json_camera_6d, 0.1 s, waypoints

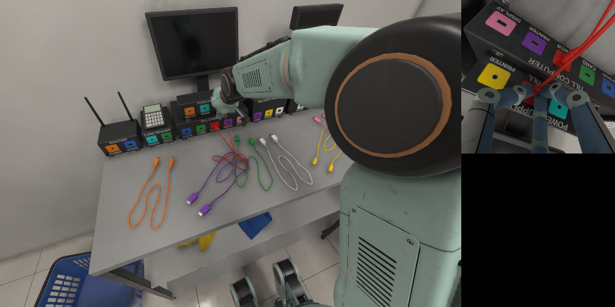R -41 -171 675, -25 1 97, -94 26 -24, 4, tips 0 -15 145, 9 5 146, -1 5 144. Base. Head -21 47. Camera 491, 0 -68 -73
{"arm": {"position": [-0.041, -0.171, 0.675], "rotation": [0.252, 0.967, 0.051, -0.936, 0.256, -0.241], "gripper": 0.004, "thumb": [0.000, -0.015, 0.145], "index": [0.009, 0.005, 0.146], "middle": [-0.001, 0.005, 0.144]}, "base": [0.000, 0.000, 0.000], "head": [-0.360, 0.820]}

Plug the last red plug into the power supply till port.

{"arm": {"position": [-0.043, -0.174, 0.681], "rotation": [0.253, 0.966, 0.060, -0.935, 0.260, -0.243], "gripper": 0.025, "thumb": [0.000, 0.009, 0.132], "index": [-0.021, -0.015, 0.119], "middle": [0.023, -0.013, 0.119]}, "base": [0.000, 0.000, 0.000], "head": [-0.349, 0.820]}
